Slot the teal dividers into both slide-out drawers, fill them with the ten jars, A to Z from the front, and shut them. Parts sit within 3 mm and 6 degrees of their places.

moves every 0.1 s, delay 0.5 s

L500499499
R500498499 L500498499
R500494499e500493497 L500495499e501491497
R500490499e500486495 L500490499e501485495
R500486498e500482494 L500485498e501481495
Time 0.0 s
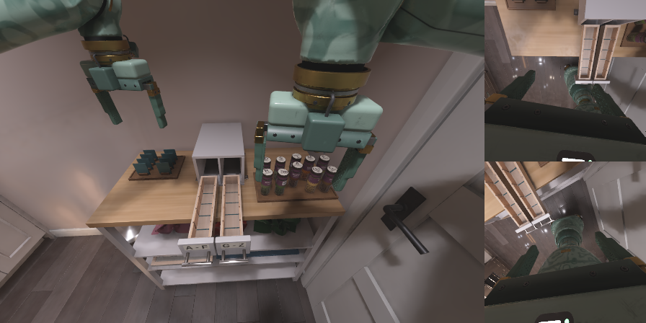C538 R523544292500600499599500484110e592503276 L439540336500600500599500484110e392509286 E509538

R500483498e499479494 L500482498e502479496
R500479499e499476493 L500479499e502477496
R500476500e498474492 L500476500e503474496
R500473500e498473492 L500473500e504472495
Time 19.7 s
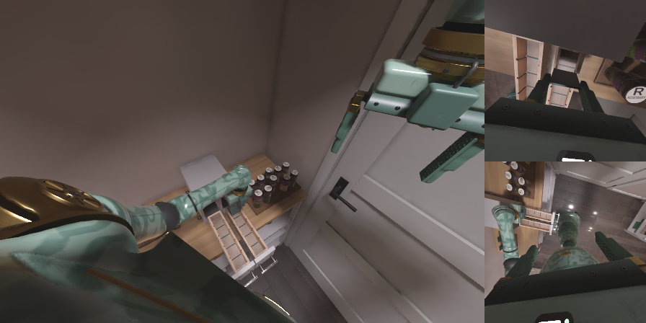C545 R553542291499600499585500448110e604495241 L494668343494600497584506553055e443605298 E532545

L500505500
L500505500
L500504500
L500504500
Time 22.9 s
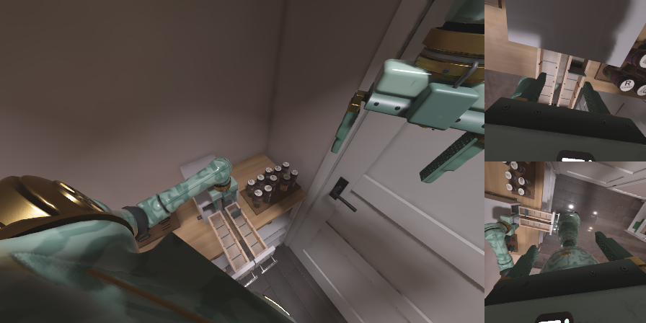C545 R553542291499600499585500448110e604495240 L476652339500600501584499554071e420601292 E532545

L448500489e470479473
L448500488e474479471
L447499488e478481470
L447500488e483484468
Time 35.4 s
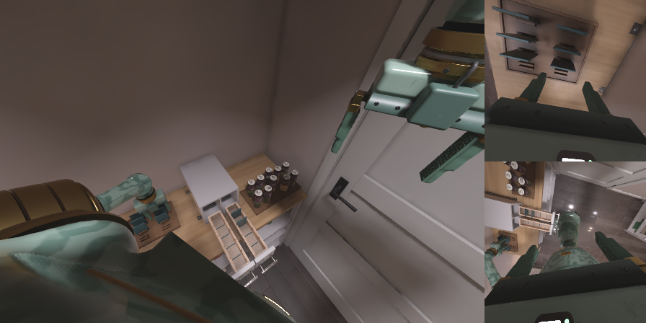C545 R553542291499600499585500448110e604495240 L403673339500600499584500554071e392586274 E532545

L500509500
L499517500
L499518499
L499515500
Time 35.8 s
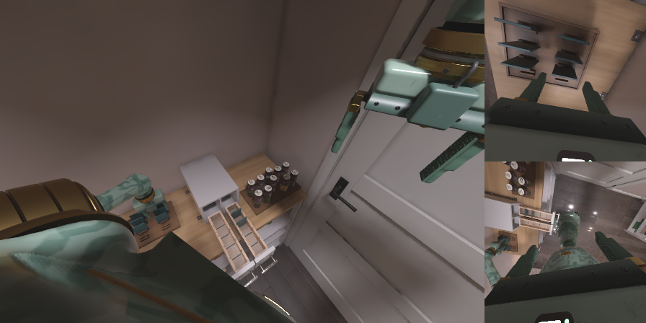C545 R553542291499600499585500448110e604495241 L403674339500600500584500554071e392587275 E532545

L500511499
L500506500
L500502500
hold
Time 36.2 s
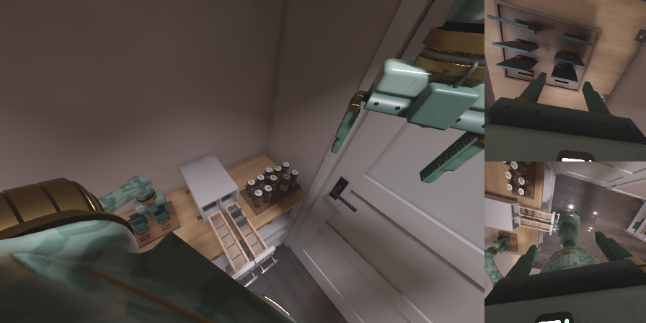C545 R553542291499600499585500448110e604495241 L402679339500600500584500554071e395590276 E532545

L500500499500500499476
hold
hold
hold
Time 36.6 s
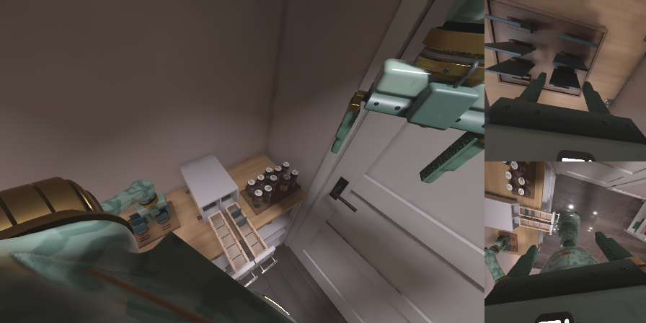C545 R553542291499600499585500448110e604495241 L402683339500600500584500554071e397591276 E532545

hold
hold
L500486500
L502472499
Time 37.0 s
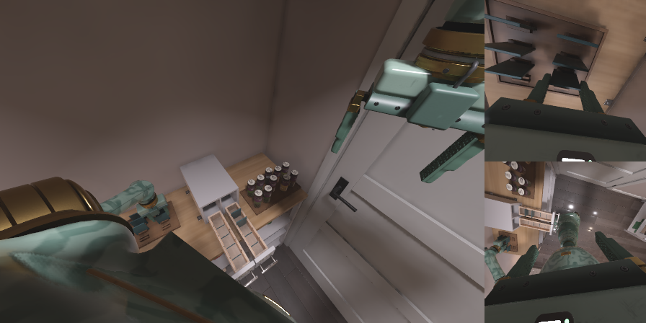C545 R553542291499600499585500448110e604495241 L402683339501600500584499554055e397591276 E532545

L512465493
L524464484500500500500e484485485
L535472477499500501500e490491484
L542482473499500501500
L545486472499500502500
L546487471498500502500
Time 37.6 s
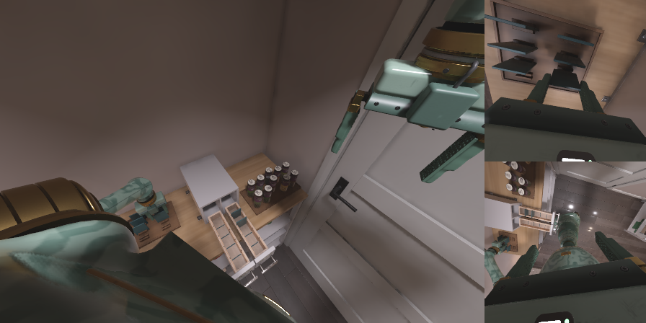C545 R553542291499600499585500448110e604495240 L403675338501600500584500554055e391586273 E532545

L547489473498500501500
L549490476498500501500
L551491482498500502500e519520512
L552493488498500503500e527526516
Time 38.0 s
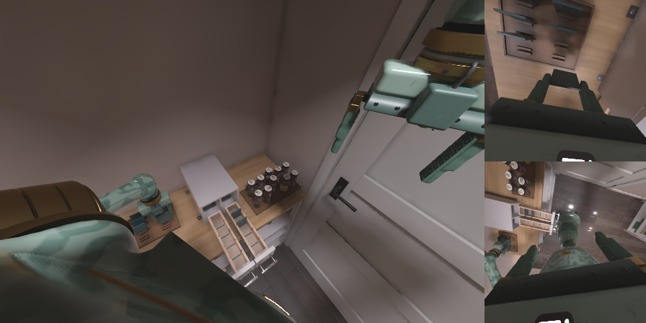C545 R553542291500600499585500448110e604495241 L421664327498600500584502554055e388584268 E532545

L554496495498500502500e535529520
L554497501498500502500e541528522
L554499504498500502500e547527521
L554499505498500502500
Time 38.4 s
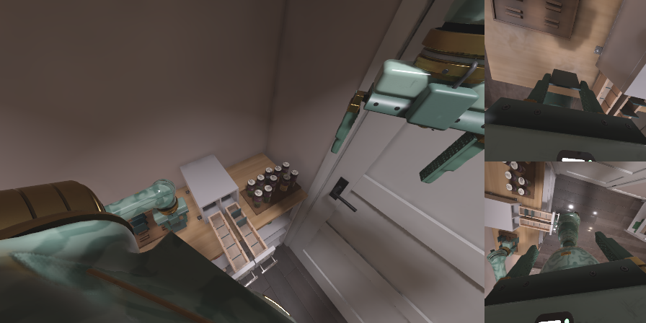C545 R553542291500600499585500448110e604495241 L440660318495600497584506554055e393589271 E532545

L554499505
L553500505499501501500
L553500506
L553500506500500500500
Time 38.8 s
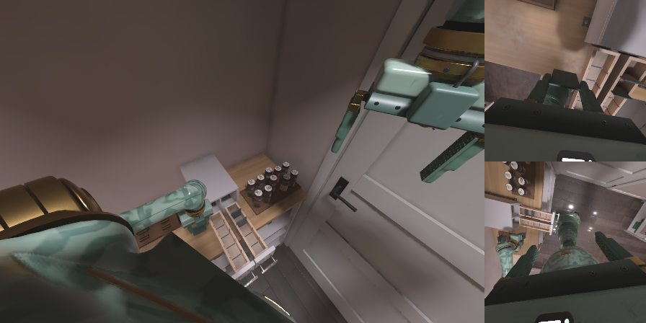C545 R553542291500600499585500448110e604495240 L463658316490599495584511554055e411602280 E532545

L548505505
L540511504
L524515502
L509516501
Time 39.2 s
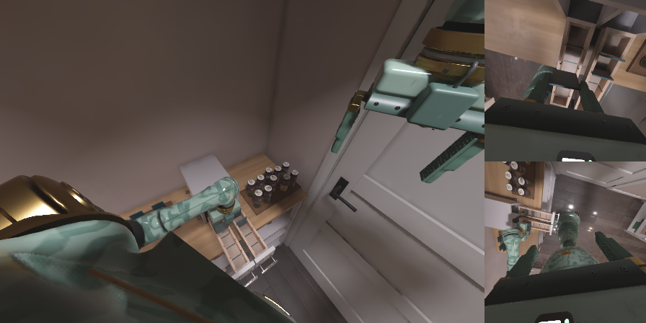C545 R553542291500600499585500448110e604495241 L487658319487599493584515552055e434608288 E532545

L501510500
hold
hold
hold
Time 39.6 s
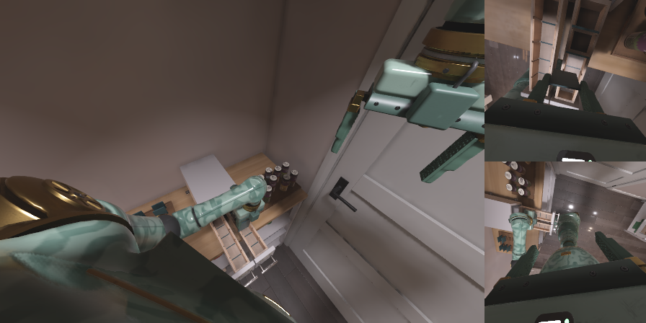C545 R553542291500600499585500448110e603495240 L506661321487599492584515553055e450609291 E532545

hold
L499501500
L499502501499499500500
L499503500
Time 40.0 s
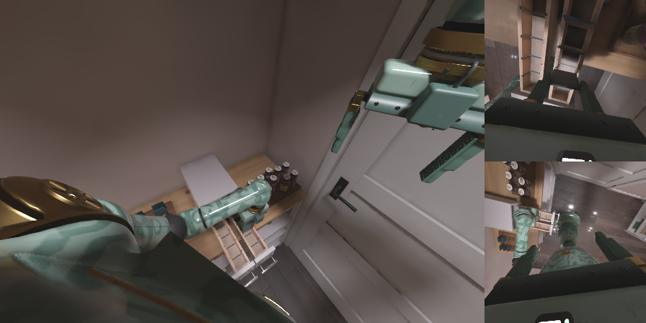C545 R553542291500600499585500448110e604495240 L508665322488599493584514553055e451609291 E532545

L500504500
L500504500
L500503500
L501502500
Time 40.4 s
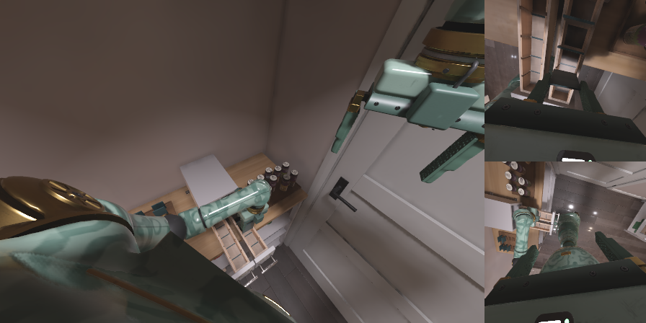C545 R553542291499600499585500448110e604495240 L508665322488599493584515553055e451609291 E532545

L501501500501500499500
L499502499503500497500
L498503498504500495500
L497502498503500494500
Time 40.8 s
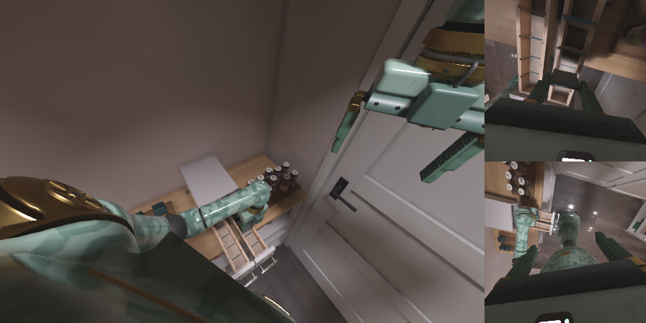C545 R553542291499600499585500448110e603495241 L508667322488599492583515553055e451609291 E532545

L497502498503500494500
L498503499504500494500
L498504499503500496500
L499504499
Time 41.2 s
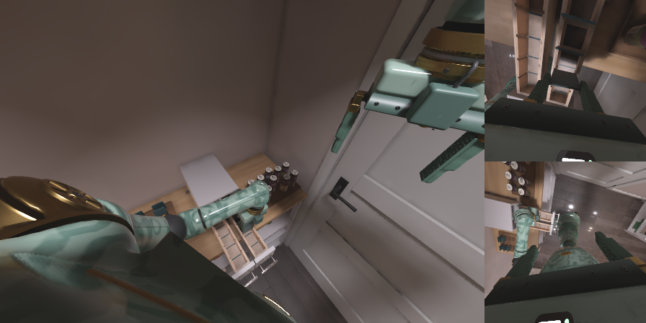C545 R553542291499600499585500448110e603495240 L507668322492600495584509554055e448609290 E532545

L499505500
L500505500
L500504500
L500504500
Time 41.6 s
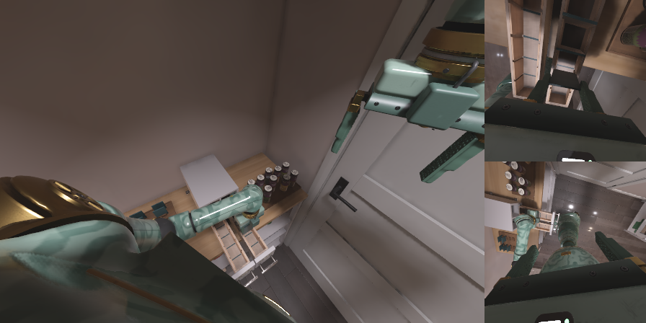C545 R553542291499600499585500448110e604495240 L507670321500600500584500554055e442610288 E532545

L500505500
L500505500
L499505499
L499505499
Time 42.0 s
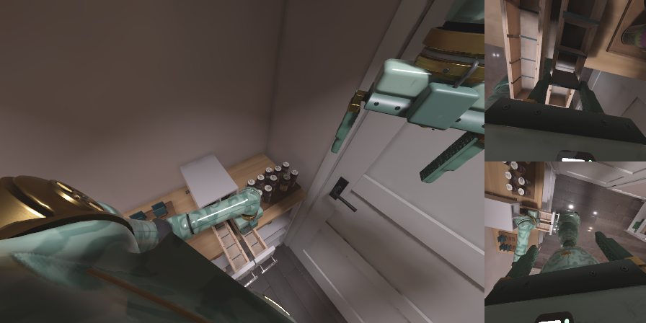C545 R553542291499600499585500448110e604495240 L506672321500600500584500554055e442610288 E532545

L500505500
L500504500
L500504500
L500505500
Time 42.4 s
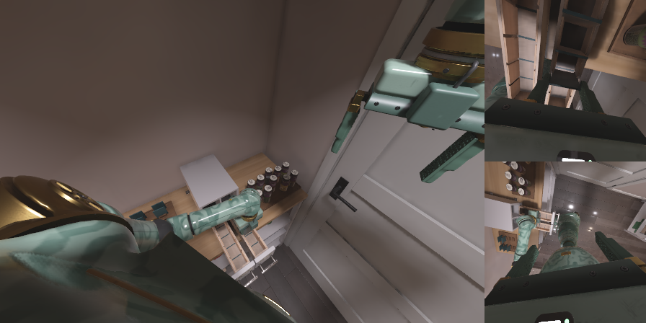C545 R553542291499600499585500448110e604495241 L506674321500600500584500554055e442610288 E532545

L500505500
L499504499500500500516
L500503499
hold
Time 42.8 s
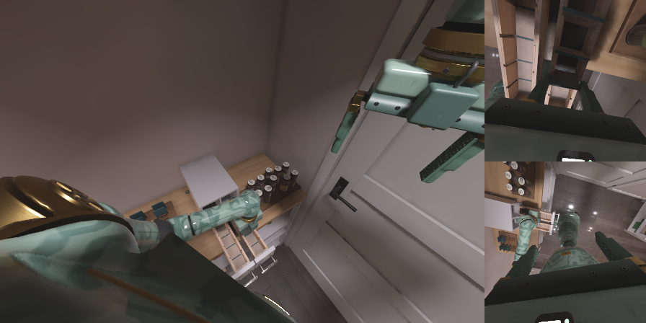C545 R553542291499600499585500448110e604495241 L506676321500600500584500554055e443610287 E532545

L500500500
hold
hold
L500497500
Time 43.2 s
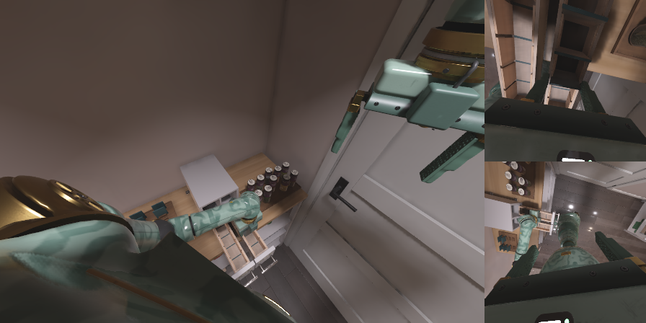C545 R553542291499600499585500448110e604495240 L506678321500600500584500554071e443610287 E532545

L499482500
L499466500
L495455500
L489450500
L479453501
L468460501e471492506
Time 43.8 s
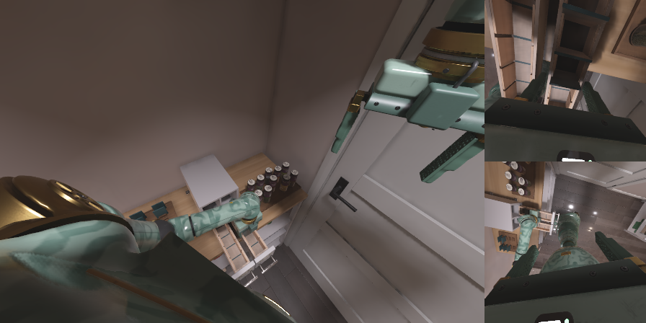C545 R553542291499600499585500448110e604495240 L506675321500600500584500554071e443610287 E532545

L458471501e461488505
L450482502e454485499
L446492502e452483493
L445497502e452481487
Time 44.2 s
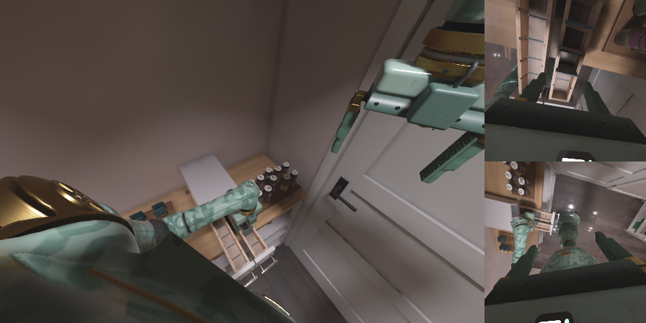C545 R553542291499600499585500448110e603495241 L501655321500600501584499554071e437609288 E532545

L445499502e455479484
L446500502e458477482
L445500503e461475480
L445500503e466476477
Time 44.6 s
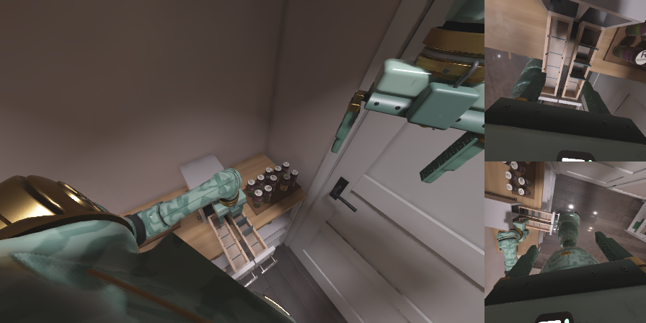C545 R553542291499600499585500448110e604495240 L484646322500600501584499554071e418603287 E532545

L446500502e472478475
L447500501e477480474
L446499502e482483473
L445500502e487486473
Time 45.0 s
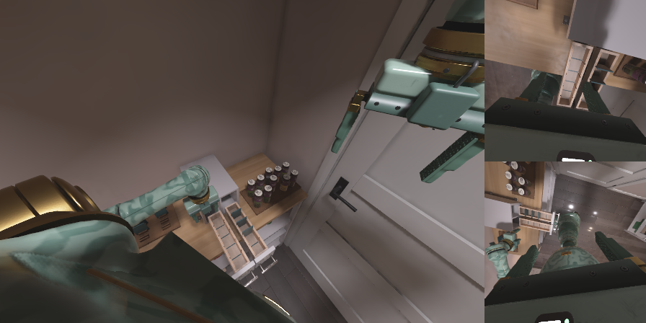C545 R553542291499600499585500448110e604495240 L457646323501600500584499554071e399593278 E532545

L446500502500500501500e491489476
L446500502e493491479
L445500502500500502500e495493482
L446501501e497495485
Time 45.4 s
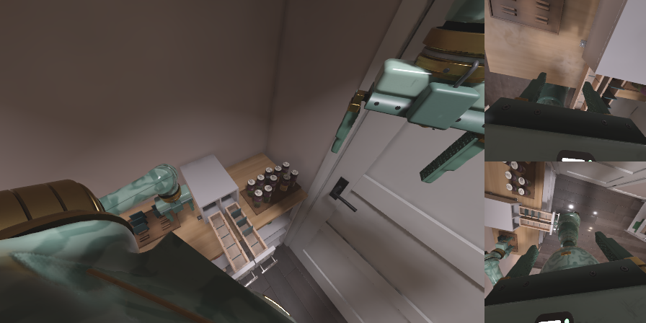C545 R553542291499600499585500448110e604495240 L436646324501600500584499554071e388584266 E532545

L447503501e499497489
L448507502
L455521501
L466536501
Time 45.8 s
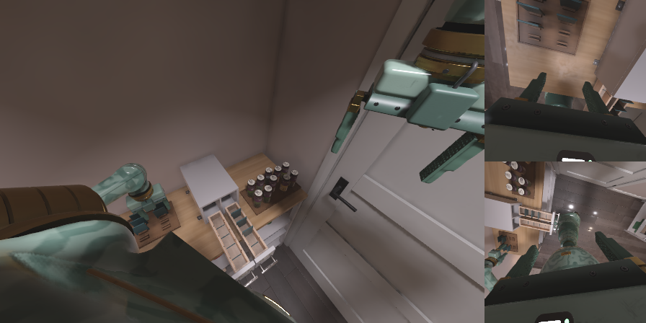C545 R553542291499600499585500448110e604495241 L412646325501600500584499554071e385579257 E532545

L481546500
L493549499
L500541500
L503530500
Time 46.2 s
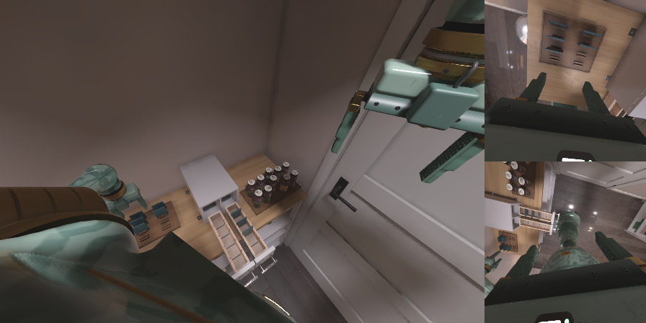C545 R553542291499600499585500448110e604495241 L388648326500600500584500554071e385580254 E532545

L503516499
hold
hold
hold
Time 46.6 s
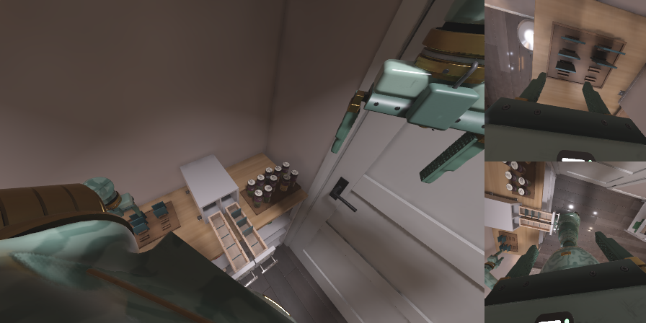C545 R553542291499600499585500448110e604495240 L381668325500600500584500554071e391588259 E532545

hold
L501510500
L501519500
L501520500
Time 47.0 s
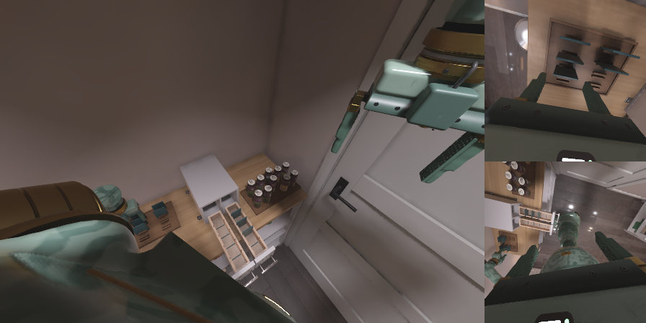C545 R553542291499600499585500448110e604495241 L381673325500600500584500554071e392590259 E532545

L501517500
L500511500
L500506499
hold
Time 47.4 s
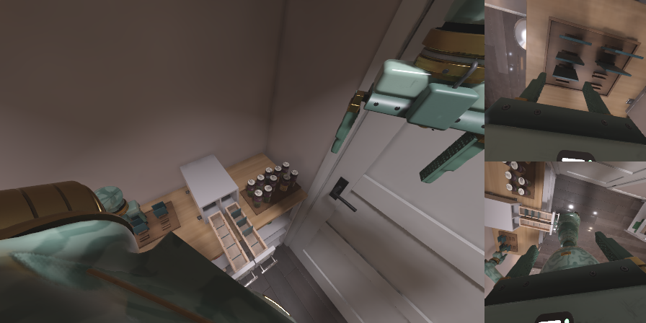C545 R553542291499600499585500448110e604495241 L382679325500600500584500554071e394591261 E532545

L500500500
L500500501500500500476
L500500500
hold
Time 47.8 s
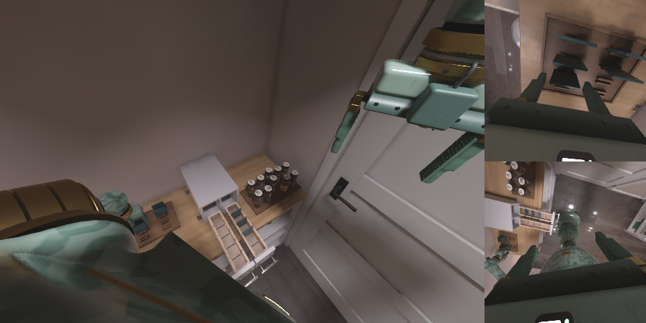C545 R553542291499600499585500448110e604495240 L382683325500600500584500554071e396594263 E532545

hold
hold
hold
L500487500e497498494
